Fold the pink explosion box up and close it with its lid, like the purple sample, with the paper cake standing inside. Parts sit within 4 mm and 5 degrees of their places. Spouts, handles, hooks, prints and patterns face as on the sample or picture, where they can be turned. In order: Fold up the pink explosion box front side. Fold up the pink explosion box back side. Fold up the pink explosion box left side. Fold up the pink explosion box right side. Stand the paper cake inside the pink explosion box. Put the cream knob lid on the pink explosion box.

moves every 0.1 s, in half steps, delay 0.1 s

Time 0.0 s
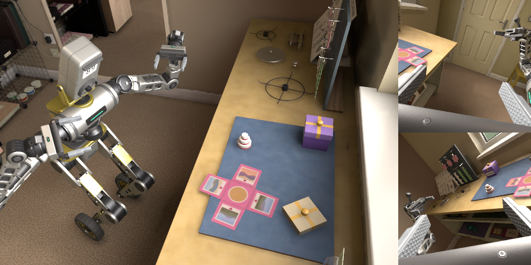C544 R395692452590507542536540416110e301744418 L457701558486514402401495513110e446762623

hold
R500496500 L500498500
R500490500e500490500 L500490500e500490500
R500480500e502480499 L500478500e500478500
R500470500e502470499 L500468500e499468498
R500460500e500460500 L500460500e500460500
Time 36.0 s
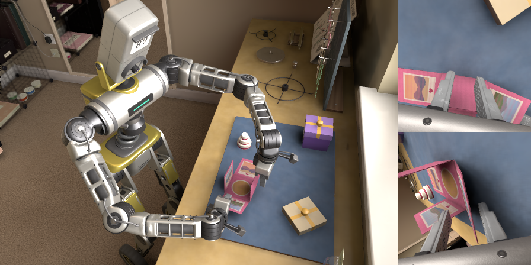C544 R512756422528556578478583449042e427725389 L548746436500600499454499411030e535692507

R436484529494490487500 L522502536492530496500
R455472521492486481500 L521502539492532496500
R478464510490482475500 L523502541490532498500
R494464505489480470500 L523502538489534496500
R505470503488478469500 L523504538489534496500
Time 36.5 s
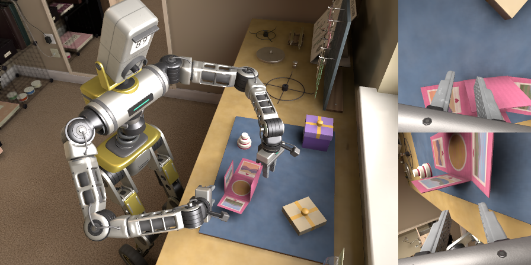C544 R500750428529557577498581441042e413727384 L554746446502599490431494428030e537692521

R509480505487478472500 L521504539492532496500
R515490506487480472500 L519504539492532496500
R518496506488480469500 L511502540490534498500
R516498507488480469500 L500504538490534498500
R516498507487480472500 L490506539492532496500
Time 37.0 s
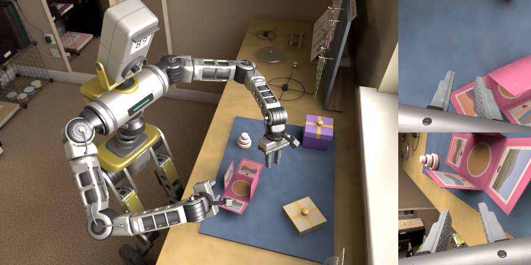C544 R504746429530558576532569435042e416726384 L559747457501598481412492454030e537693535

R516500507487480472500 L482506538492532496500
R516500507486480470500 L477506539490534498500
R513502507486480470500 L477506539490534498500
R509504505487480472500 L476506540490532498500
R505506506489480470500 L477506539492532496500
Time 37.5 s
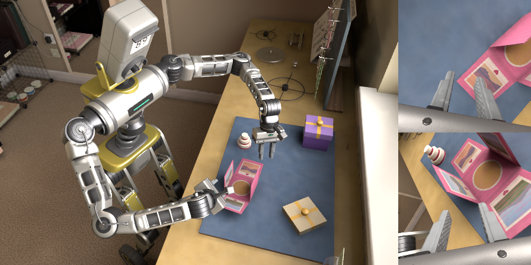C544 R508746431531559575561548437042e419726386 L553749467497596472402492484030e533693550

R503506507488480469500 L477506539492534496500
R505506506488480469500 L477506539490534498500
R504506505487480472500 L476508540490532498500
R502506506487480472500 L478510533490532498500
R502506506486480470500 L482514522492534496500
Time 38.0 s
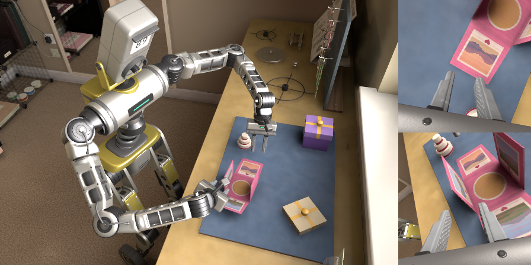C544 R509748433534558574582521446042e419728387 L547751478491594466401495515030e528691563

R504508505487482472500 L486520508492532496500
R504506505490482475500 L489524499492528496500
R504504505492486481500 L493520495494520499500
R503502503494492487500 L496512495497514500500
L497506497
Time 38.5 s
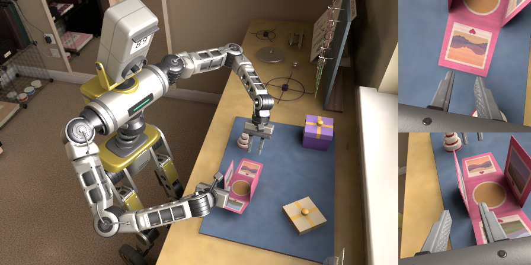C544 R510749434535557574591497459042e419729388 L544755479484591463408500539030e526692565

hold
R499500498500500500500
hold
R500500500500500500492
R504504505
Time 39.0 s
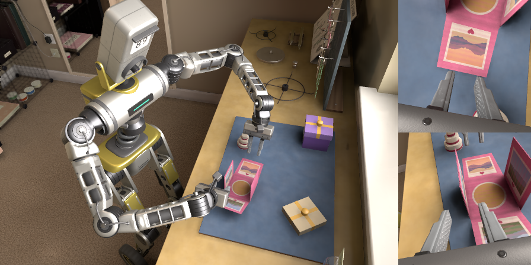C544 R509749434536557574591495460042e419729388 L544756479484592463409500540030e526692565

R508508509501502502500
R511512517503502503492
R512514521
R508512517500500503494
R505508509
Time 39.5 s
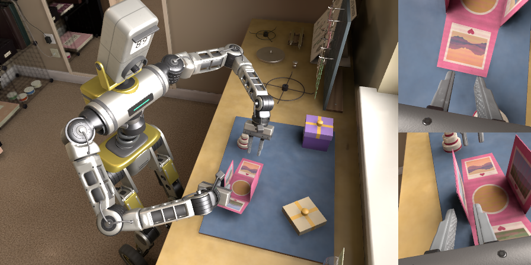C544 R512752438535557574591497459020e421730390 L544756479484592463408500540030e526692565

R504504505
hold
hold
R500500500500500500492
hold
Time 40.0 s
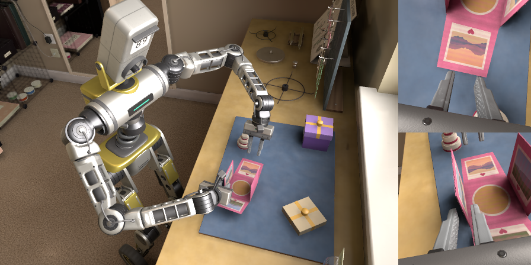C544 R512753439535558574591497459012e422730391 L544756479484592463408500540030e526692565

R500500500500500500495
hold
R499500498500500500497
hold
R500500500502500499500
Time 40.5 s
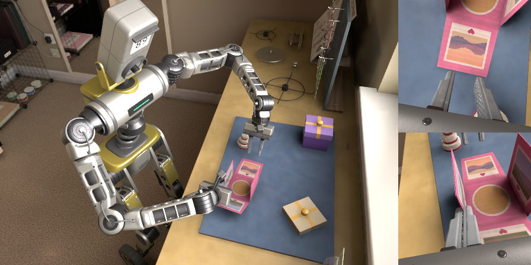C544 R512753439535558574591497459000e422730391 L544756479484592463408500540030e526692565

R500500500503500497500
R499500498507500497500
R498500494515502493500
R495500491521502491500 L502502499
R494500489522500490500 L500502497
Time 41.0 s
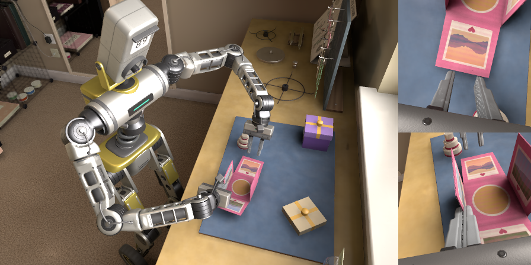C544 R512753438538550578591497458000e420732392 L544756479484592463408500540030e526692565

R495502491522500490500 L501504494500502500500e505494493
R498502494517500492500 L498504488e507496489
R499502496509500495500 L497502484503502497500
R500502500500500500500 L495498481509502495500
R503502503493500503500 L491490476517500492500
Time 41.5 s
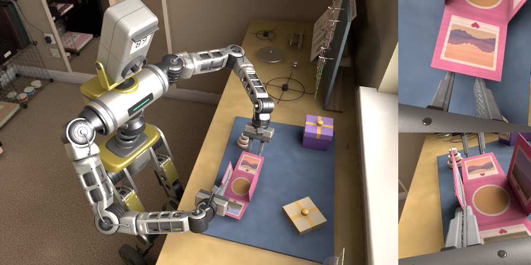C544 R511753436541534585590497458000e417736395 L544757476484592465409500542030e527692562

R502502506485500507500 L488478476527500489500
R504502512479500509500e515490493 L485468471530500486500
R507502515478498510500 L483468463530500486500
R507502515480498511500 L478472454528500487500
R507502512487500506500 L473482444525500490500
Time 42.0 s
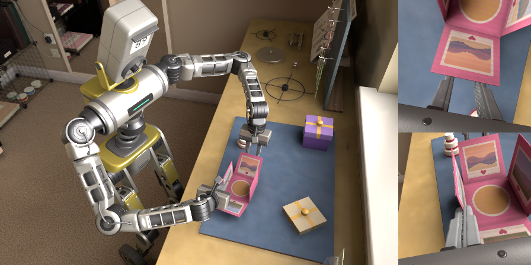C544 R512753437537552577591497458000e419733392 L541749469495599489409500542030e534692549

R505502509493500503500 L471488439517500492500
R501500504 L471498436509500495500
R500500503500500500500 L471510436
L472526440
L473536444
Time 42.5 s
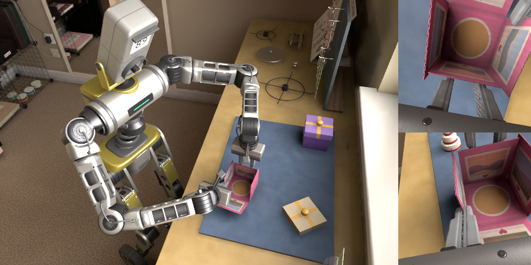C544 R512753439536557574591497458000e421731391 L533749452500600500409500542030e537693526

L479546455
L485550466
L491542479
L494528489
L499514496
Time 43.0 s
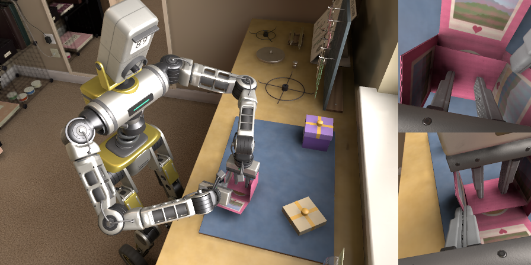C544 R512753439536557574591497458000e421731391 L529760443500600500409500542030e535699515

L499504498500500500500
L500500500
hold
hold
hold
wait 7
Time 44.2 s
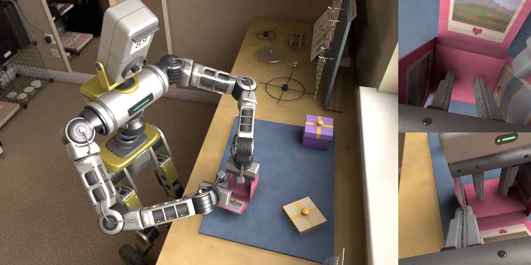C544 R512753439536557574591497458000e421731391 L528761443500600500409500542030e535700514

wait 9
L503488503
L503474507
L508456519
L514446533
L522446549
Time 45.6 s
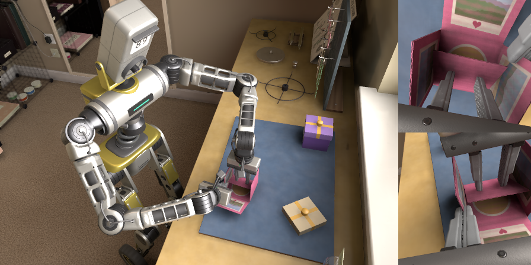C544 R512753439536557574591497458000e421731391 L530754446500600500409500542030e536697517

L526454558
L527472563497500503500
L527490556493500503500
L516504536483500508500
R500500500500500500518 L507510515476500512500
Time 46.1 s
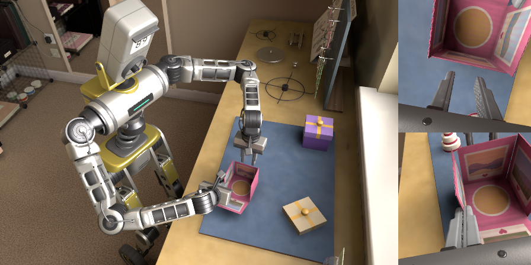C544 R512753439536557574591497458000e421731391 L536746460498600495409500542030e537692533

L501512504470500514500
L499512498467500516540
L499512496464500516540
R499498496500500500512 L499512496464500516540
R495490484498500501500 L497510497466500515528
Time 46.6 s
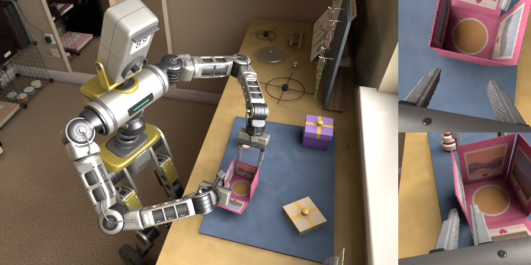C544 R512753439536557574591497458030e421731391 L537749461485593466409500542085e533695549

R491482469497500503500 L497510497467500516500
R492480455489500506500 L497510497465500518500
R496482444482500509500 L500508497464500516500
R504488441473500514500 L500508497466500515500
R511494440470500517500 L499508498467498516500
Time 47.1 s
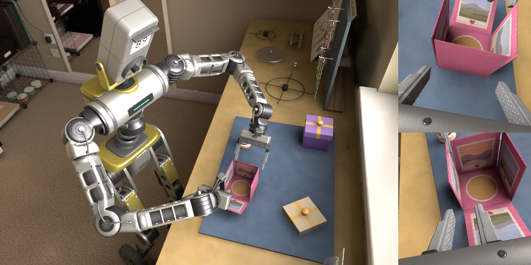C544 R511748428533566568591498459030e421726386 L536752460472574439409500542098e528698560

R514496440468500518500 L498506494472498513500e490508513
R512496442468500518500 L497504490476500509500
R508498450467500516500 L493502482487500506500
R505504458467500516500 L488502479495500504500
R499510467467500516500 L489500480
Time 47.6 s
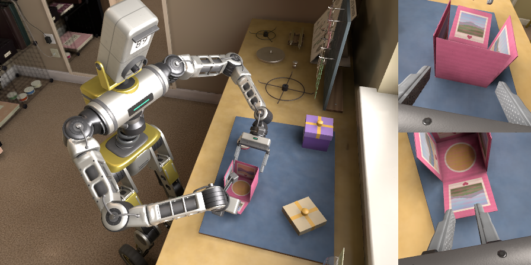C544 R513748413520587544591500459030e431713383 L535753457467558425409500541098e525701562

R494514477466500515500 L493500488500502500497
R492518483466500515500 L498500494
R496524488466500515500
R498534491467500514500
R499542498470500514500
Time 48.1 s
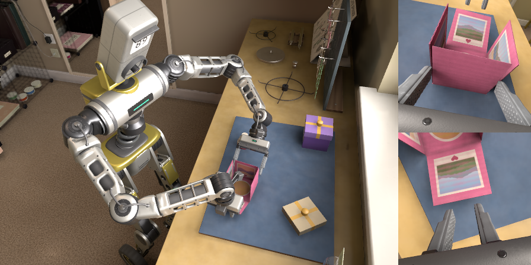C544 R512753407507599515591500459030e438707384 L534753455466557426409500542095e526703560

R500534500478500510500
R501522502487500506500
R500512500494500502500
hold
hold
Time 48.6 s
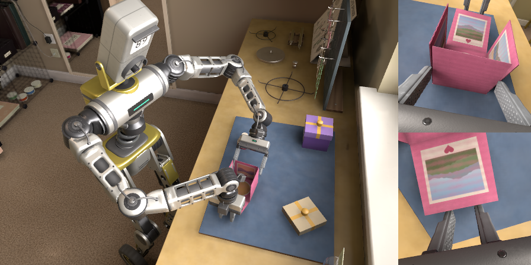C544 R512760407500600500591500459030e443707389 L534753455466557426409500542095e526703560

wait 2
R502494506
R506488513
R510472525
R515458534
R519452543
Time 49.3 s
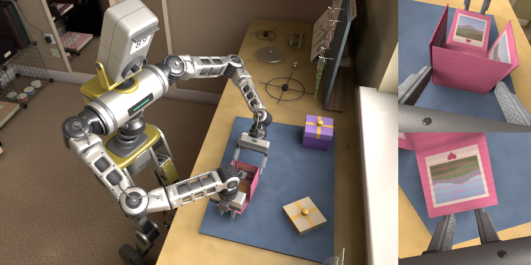C544 R513757410500600500591500459030e444705390 L534753455466557426409500542095e526703560

R523456551
R528470560
R530486566 L500500500500500500497
R531500567e538500554
R531510565500502500500
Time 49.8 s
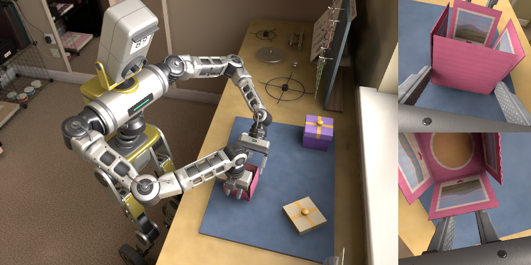C544 R520747424500600500591500459030e453700398 L534753455466557426409500541095e526703560

R528524560
R525536554
R521546545
R515550534
R508542519
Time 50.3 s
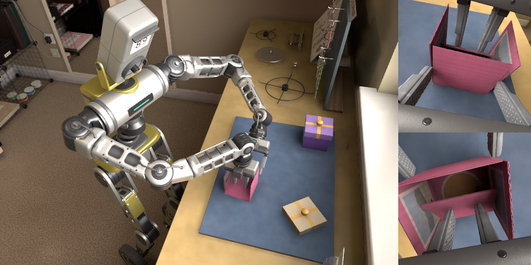C544 R527754440500600500591500458030e461702412 L534753455466557426409500541094e526703560

R505528509
R503514503
R501504502
hold
hold
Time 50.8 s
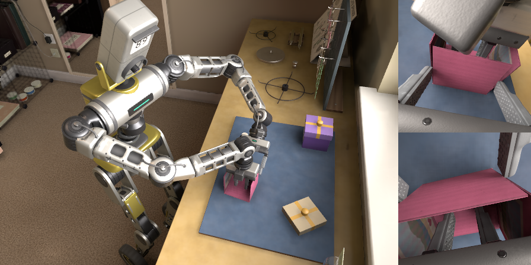C544 R528761443500600500591500458030e461704416 L534753455466557426409500541094e526703560

hold
hold
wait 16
R499490498
R495478494
R492460483
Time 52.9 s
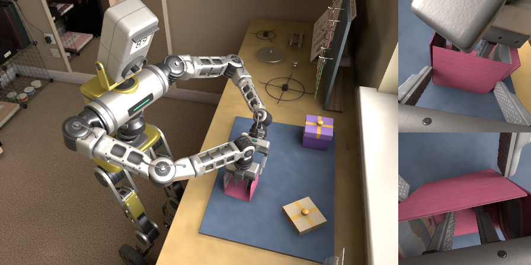C544 R528760443500600500591500458030e461704416 L534753455466557426409500541094e526703560

R486450473
R480448459
R476454448
R472466440
R474480442e474500454
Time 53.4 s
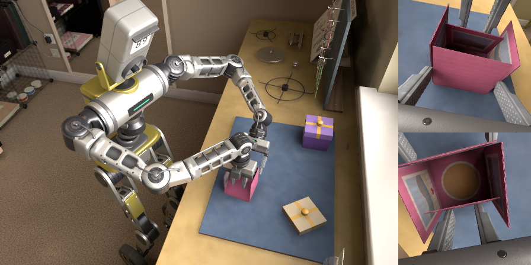C544 R524748434500600500591500458030e458700405 L534753455466557426409500541094e526703560

R478494456e478508469
R486500473
R494500487
hold
hold
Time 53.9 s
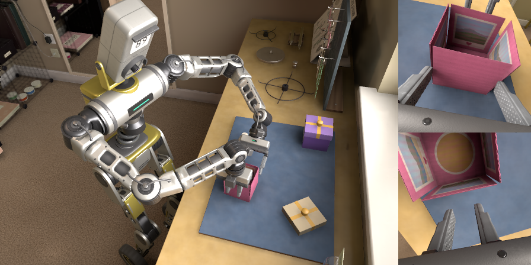C544 R519746424500600500591500458030e453701397 L534753455466557426409500541094e526702560

R498496494 L500500500500500500509
R496488488503502497500
R492482481509506492500 L501498502
R491480479517510489500 L503496507
R492482481522512485500 L509492518500496500500
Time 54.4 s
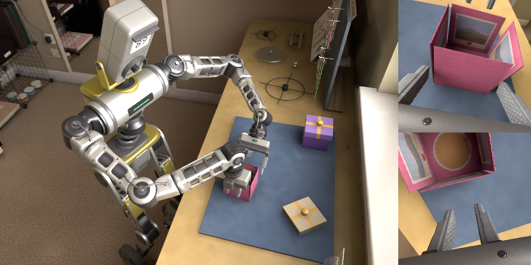C544 R518743421504600505589499455030e450701394 L534753455466557426409500541103e526702560

R495486481525514483500 L515488532503492500500
R494490479525514483500 L518480532507484502500
R492492478525514483500 L518474529512476506460
R492494478527516483500 L516472523515472506460
R492496478527516483500 L515470519515468506460
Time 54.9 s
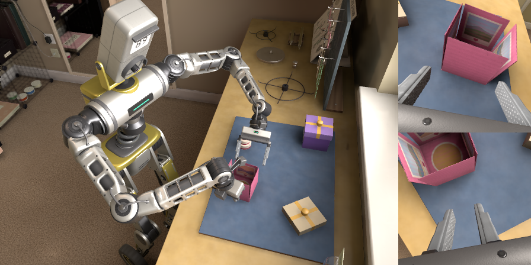C544 R516739415521594525583497444030e439706385 L538748462475562425404495528082e524697567

R492498478525514483500 L513470516516466507470
R492498478525514483500 L513470516516466507500
R494496477525514483500 L512472518516466507500
R494496479522514485500 L509476521516466507500
R496498485517510489500 L504482527516466507500
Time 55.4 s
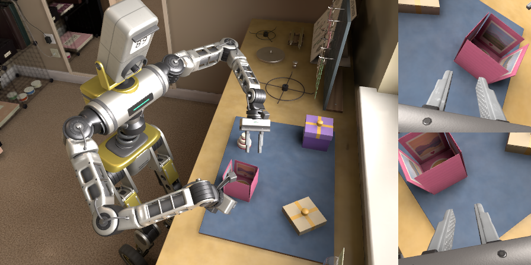C544 R514738409540581542573499432030e425714380 L542740467494572430401488496037e521689572

R498498491509506492500 L501486533516464507500
R499500496505502496500 L498492535516464507500
L494496538516466507500
L493498539516466507500
L493496539516466507500
